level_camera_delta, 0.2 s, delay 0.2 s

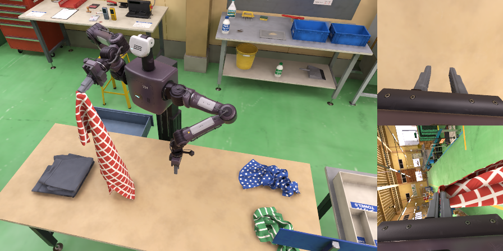R -428 650 825, -43 28 -86, 12 96 25, 2. L -58 1317 897, -4 98 -21, -19 -21 -96, 36. Base. Camera 2217, 1 72 70, 100 -1 0

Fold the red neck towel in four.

R500500500500500500498 L500500500 B500500500
